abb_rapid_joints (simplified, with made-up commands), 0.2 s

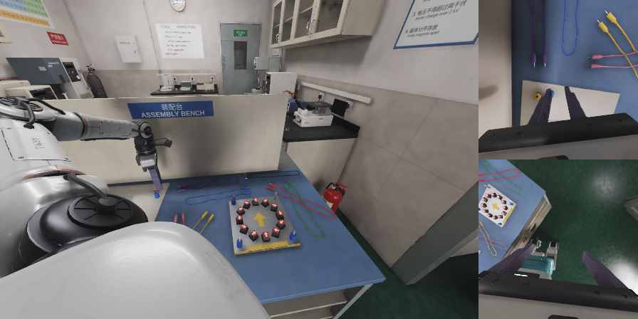R joints 150 32 -101 85 -39 115 -120, 335 -164 525, 0 0 -100, 0 -100 0, 128. L joints 54 114 -86 77 -67 66 -55, 157 727 100, 0 -1 -100, -23 -97 1, 33. Torso joints 404. Base. Head 54 32. Camera 123 72 575, 50 68 -53, 81 -59 0
T_ROB_R: MoveAbsJ [149.9,31.7,-100.7,84.9,-39.4,114.7,-120.2], v10, fine, tool0;
T_ROB_R: g_MoveTo 128.0;
T_ROB_L: MoveAbsJ [54.0,114.3,-85.9,76.7,-67.0,66.3,-55.2], v10, fine, tool0;
T_ROB_L: g_MoveTo 33.5;
Set_torso [404.4];
Set_base [0.0,0.0,0.0];
Set_head [53.7,32.0];

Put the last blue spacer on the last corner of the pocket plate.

T_ROB_R: MoveAbsJ [149.9,31.7,-100.7,84.8,-39.5,114.7,-120.2], v10, fine, tool0;
T_ROB_L: MoveAbsJ [56.0,111.0,-91.8,67.9,-64.1,64.4,-66.4], v200, fine, tool0;
